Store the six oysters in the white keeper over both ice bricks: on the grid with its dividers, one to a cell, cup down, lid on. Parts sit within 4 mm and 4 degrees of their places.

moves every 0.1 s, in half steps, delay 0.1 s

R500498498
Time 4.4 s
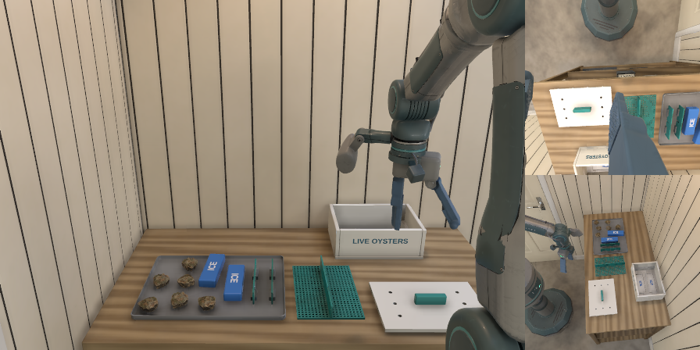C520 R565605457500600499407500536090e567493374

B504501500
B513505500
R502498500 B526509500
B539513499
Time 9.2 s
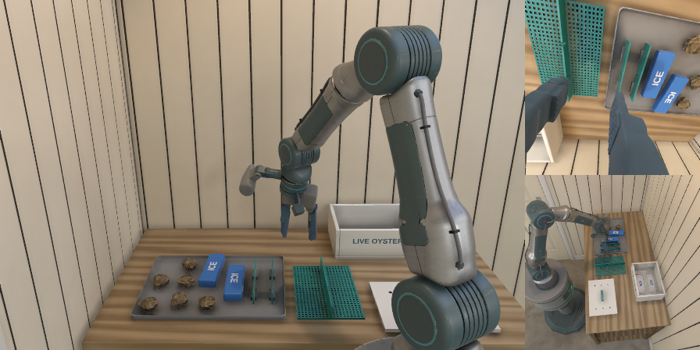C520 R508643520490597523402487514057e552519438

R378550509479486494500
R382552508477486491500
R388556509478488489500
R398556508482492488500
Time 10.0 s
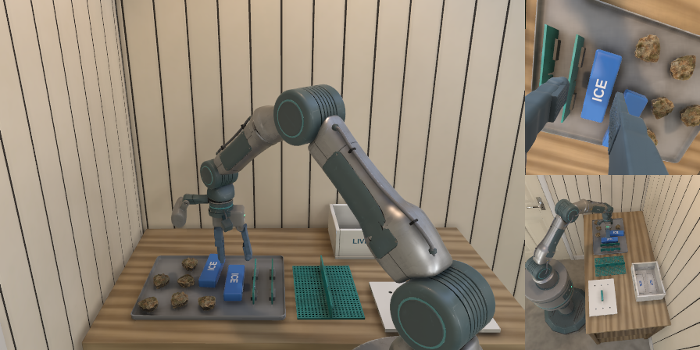C520 R468664523501600499400501502057e520547462

R502498498
hold
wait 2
R502496496
R503494496
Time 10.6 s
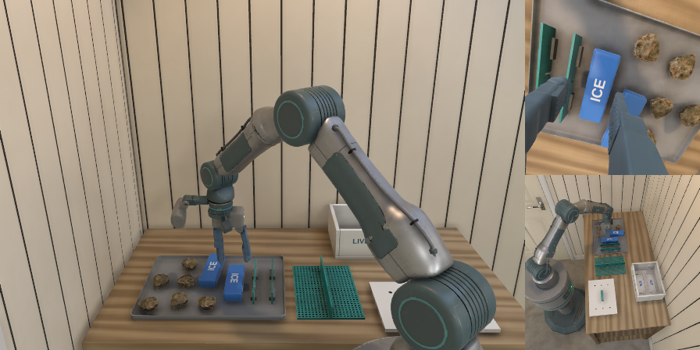C520 R468664523500600500400500502057e520547462

hold
hold
hold
R498516498
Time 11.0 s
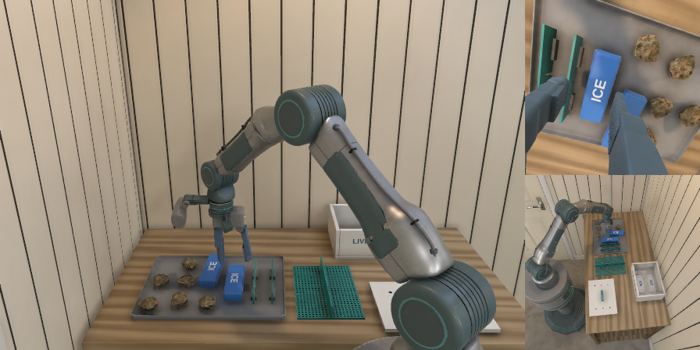C520 R468664523500600500400500502057e520547462

R498534500
R496554502500498500500
R496562502
R498558500502500502500
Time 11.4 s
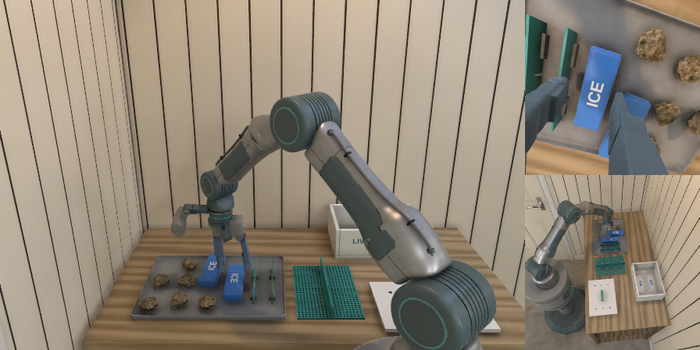C520 R467673524500600499400500502057e518550465

R502544498
R504530498
R504524498
R502514498
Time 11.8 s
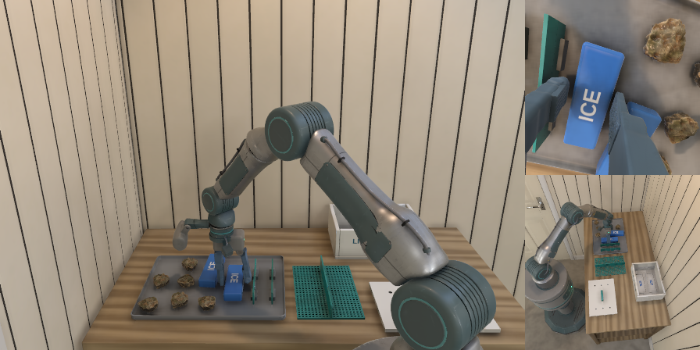C520 R467683524500600500400500502057e516556468

R502504498
hold
R500498498500500500483
hold
hold
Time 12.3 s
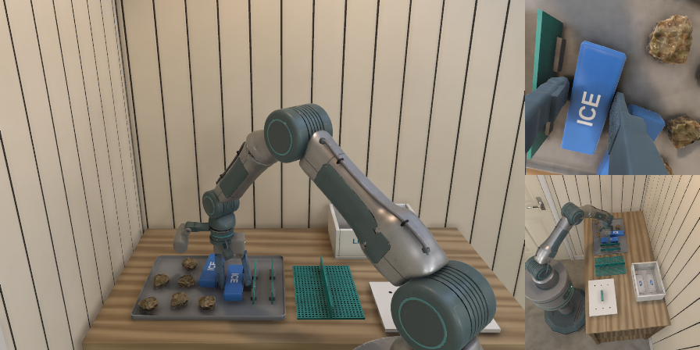C520 R467684524499600500400499502057e515557468

R502496496
hold
hold
hold
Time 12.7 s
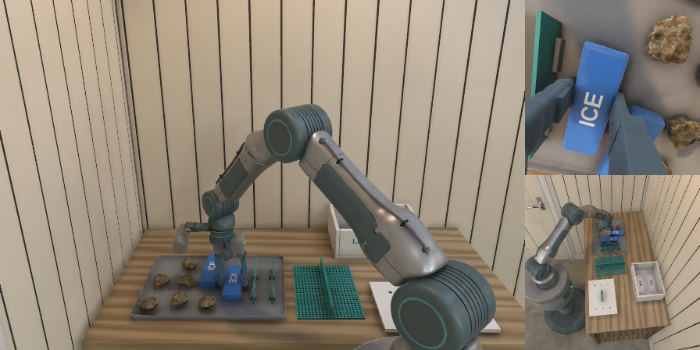C520 R467684524500600500400500502049e515557468

R502480498
R504460500
R517436504500496500500
R533422510500490500500
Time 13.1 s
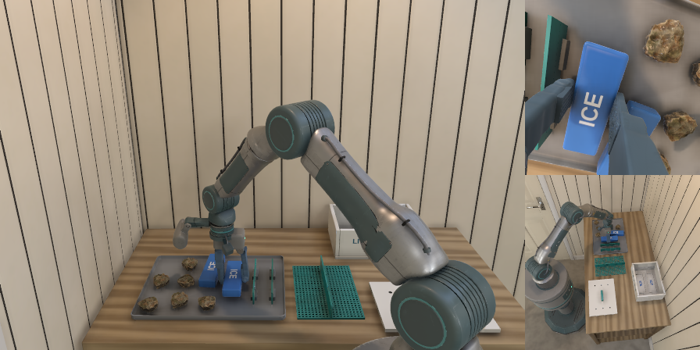C520 R468679524499600500400499502049e516555467

R565420520500480500500
R592426531500470500500
R609440537500462500500
R616450540500458498500
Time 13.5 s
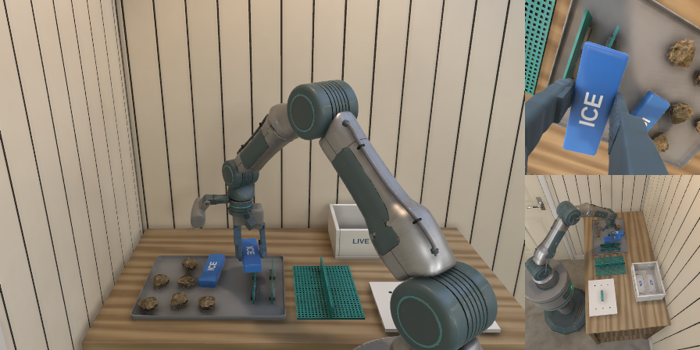C520 R483664530498600500401498484049e526545465

R620460540500454498500
R620464540500448500500
R622468542500444500500
R622472542500444498500
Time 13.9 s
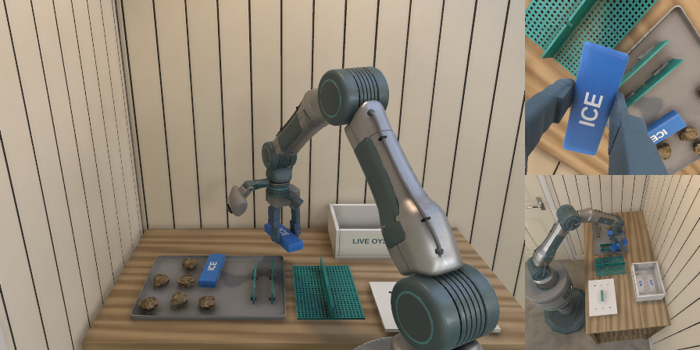C520 R508656540497600499414497449049e541539466

R622478542500444498500
R622480542500442498500
R622482544500442498500
R624486541498444498500
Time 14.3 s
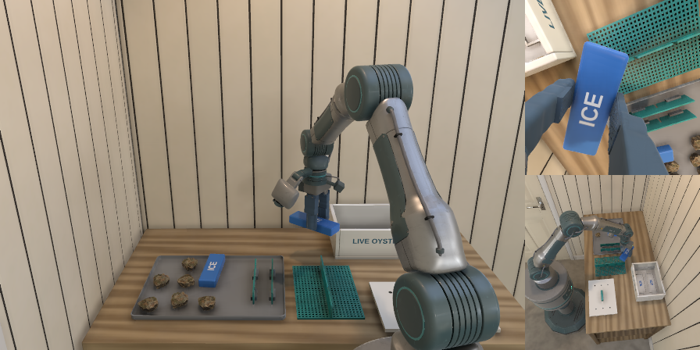C520 R534652549498600498443497418049e553538470

R624488541498448498500
R624490543500452498500
R624496543502456498500
R622500542502462498500
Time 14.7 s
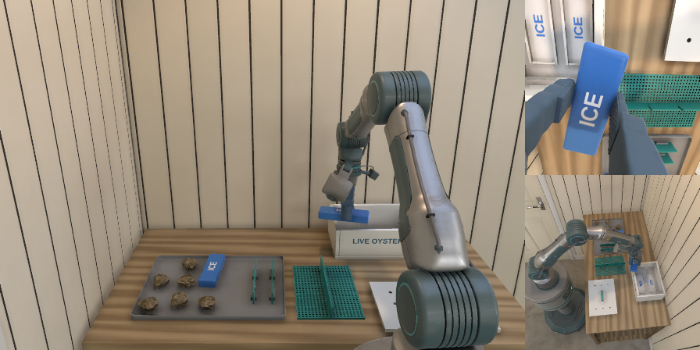C520 R561650559499600495477495403049e565542475

R618506540500470498500
R607512537500480500500
R578520527502490500500
R546522515502496498500
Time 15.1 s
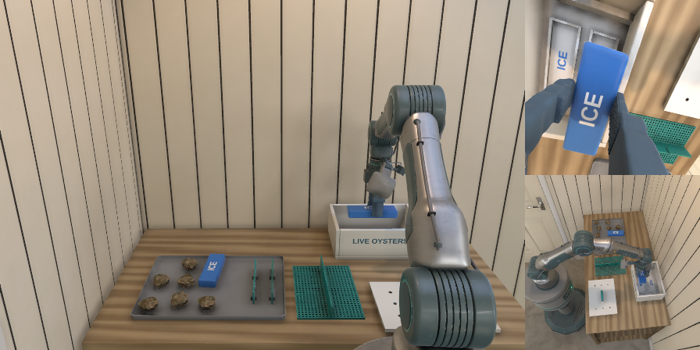C520 R585653568499600495497495400049e576550483

R519512504
hold
hold
R500496498
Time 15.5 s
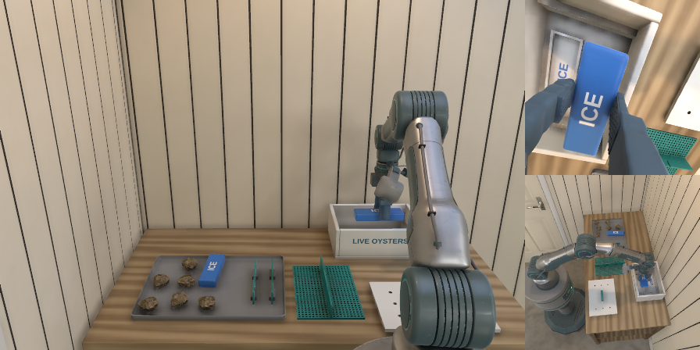C520 R589656570500600495498495400049e579553485

R500500498
R500518500502500500500
R500538502502500498500
R502556502502500496500
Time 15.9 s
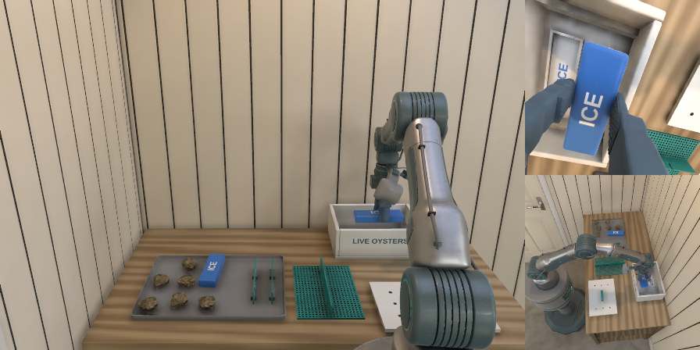C520 R588659570501600496498496400049e579554485

R502564502
R500560500
R500550498
R500538496
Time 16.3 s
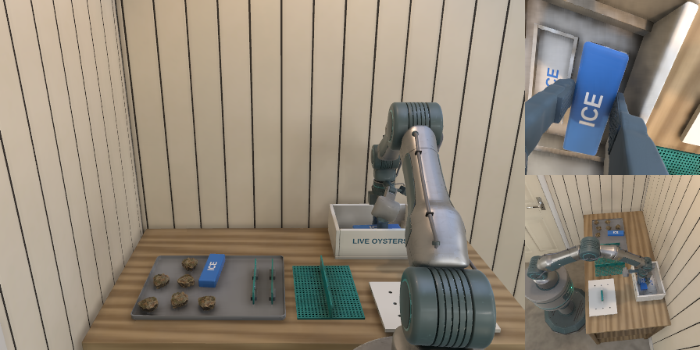C520 R589672571502600496498496400049e579560490

R501530494
R502522496
R500514496
R496508497
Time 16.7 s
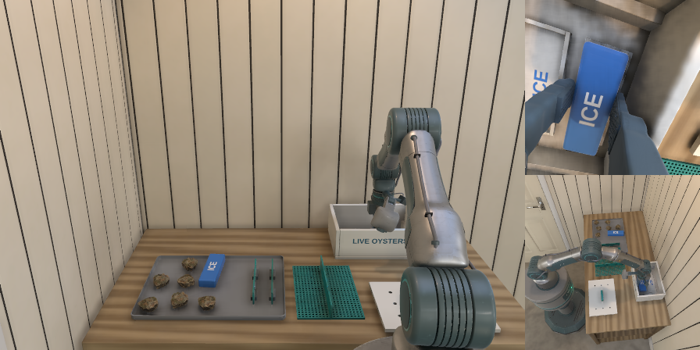C520 R589679570502600496498496400049e579564492

R494502497
R496502498500500502500
R500502498500500504500
R500506498501500506500
